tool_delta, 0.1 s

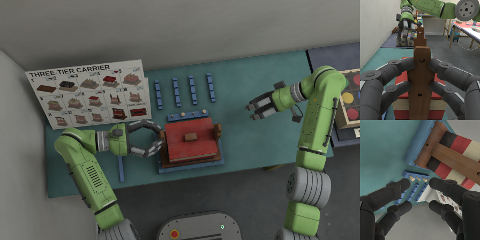R 242 1045 325, -70 70 -11, -53 -62 -58, 24, tips 18 -20 147, 18 20 147, -18 20 147, -18 -20 147. L -74 961 211, 97 20 13, 13 -1 -99, 16, tips 19 18 146, 18 -14 146, -18 -20 145, -18 23 146. Base. Camera 1235, -1 96 26, 100 1 0

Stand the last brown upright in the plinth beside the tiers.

R500500500500500500501t500500500i500500500m500500500r500500500 L497500500500500500485t500478490i500533482m500527488r500471488 B500500500
